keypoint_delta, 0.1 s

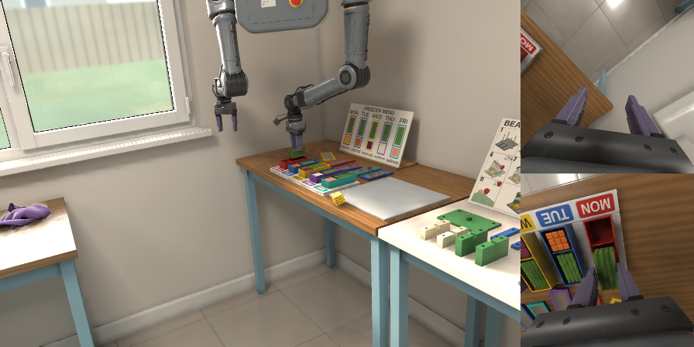R 122 502 1934, 0 100 0, -44 0 90, 34. L -192 406 2031, 0 100 0, -92 0 39, 66. Base. Camera 1400, -3 30 95, 100 9 0

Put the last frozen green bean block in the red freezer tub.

R501517500498499505503499495 L500500500
